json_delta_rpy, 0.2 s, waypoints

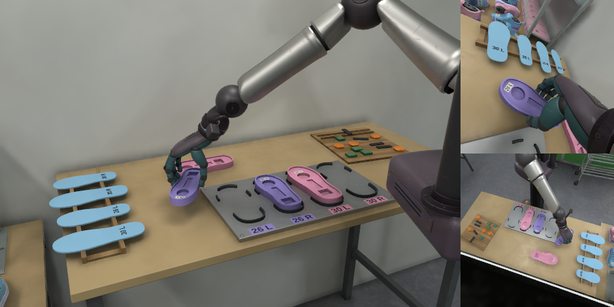R 342 587 66, 0 -1 -100, 19 98 -1, 52, tips 15 13 124, 21 82 125, 4 79 125, -13 78 121, -28 77 109. Base. Camera -622 521 555, 92 -4 -40, -5 -100 -1

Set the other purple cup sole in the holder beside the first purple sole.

{"arm": {"position": {"x": -2.9, "y": -19.3, "z": 5.0}, "rotation": {"roll": -0.1, "pitch": 0.0, "yaw": -21.5}, "grip": 0.39, "thumb": {"thumb_x": 0.1, "thumb_y": 11.1, "thumb_z": -1.1}, "index": {"index_x": -0.1, "index_y": -6.0, "index_z": -0.5}, "middle": {"middle_x": 0.1, "middle_y": -4.3, "middle_z": -0.8}, "ring": {"ring_x": 0.1, "ring_y": -0.8, "ring_z": -0.1}, "little": {"little_x": 0.1, "little_y": -0.2, "little_z": 0.0}}}
